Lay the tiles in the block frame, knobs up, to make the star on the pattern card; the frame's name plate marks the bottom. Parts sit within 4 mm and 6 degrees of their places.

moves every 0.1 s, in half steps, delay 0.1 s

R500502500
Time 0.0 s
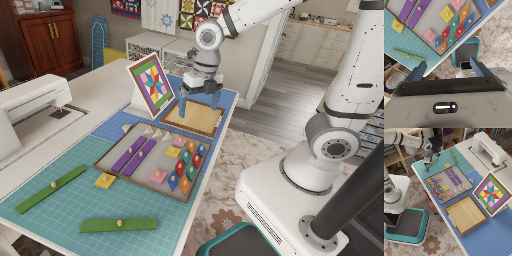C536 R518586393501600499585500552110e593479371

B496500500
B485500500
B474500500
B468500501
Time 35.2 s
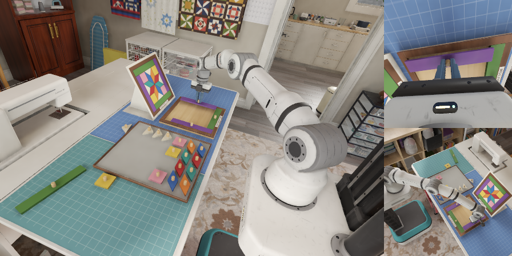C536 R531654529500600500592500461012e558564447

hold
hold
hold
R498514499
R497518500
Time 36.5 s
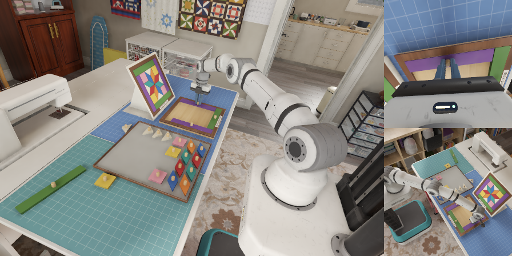C536 R530658530500600500592500461012e558569447

hold
R499512502502500501516
hold
hold
hold
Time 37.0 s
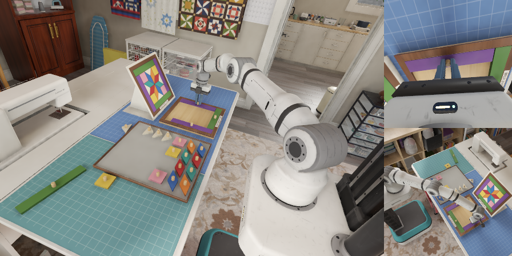C536 R530658530500600500592500461016e558569447

hold
hold
R500504500
R500492500
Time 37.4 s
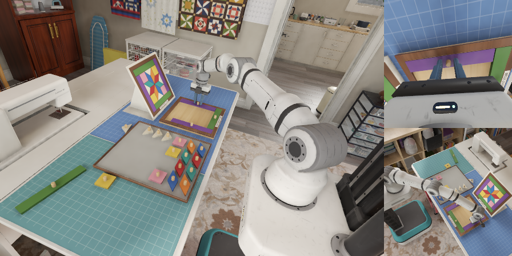C536 R530658530500600500592500461028e558569447

R500484497
R496486492498498499500
R486492483500496500500
R472500465500492500500
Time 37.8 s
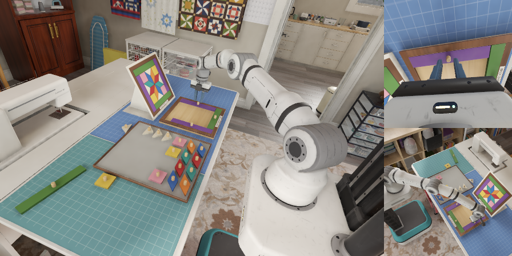C536 R529653529500600500592500462028e558564446

R457502445500488500500
R443504428500484500500
R437506417500482500500
R433508415500482500500
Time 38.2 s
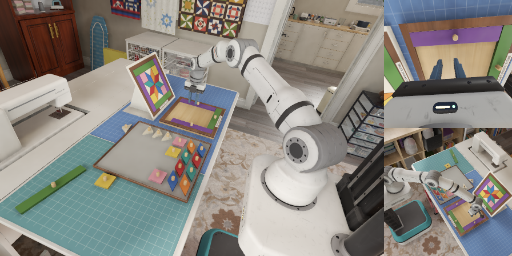C536 R519651516500600500596500471028e553551442

R432508413498482499500
R432508413498480499500
R430510412500480500500
R432510410499480502500
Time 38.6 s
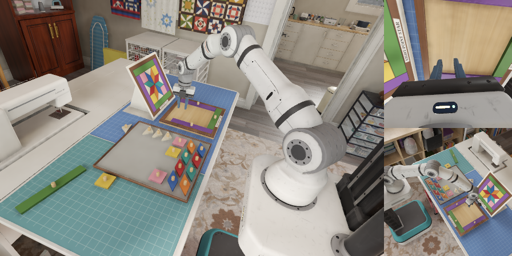C536 R504650498500600500599500485028e544540433

R433508412499482502500
R432510413500482500500
R432510413500480500500
R432510413498480499500
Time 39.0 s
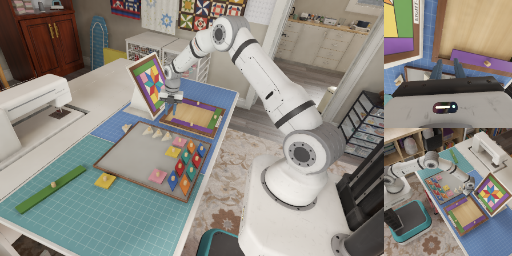C536 R490650479500600501600500499028e535533423

R432510413499482502500
R432512410499482502500
R432510410500480500500
R432510413500480500500
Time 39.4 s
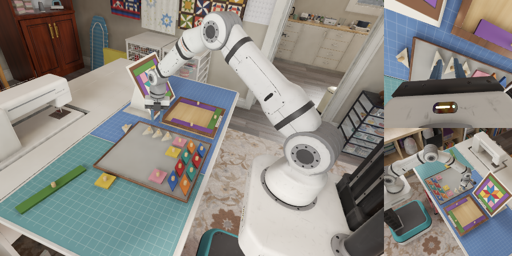C536 R475650459500600500599500514028e527530413

R432510413499482502500
R432512413497482500500
R430512412500480500500
R430512412500480500500
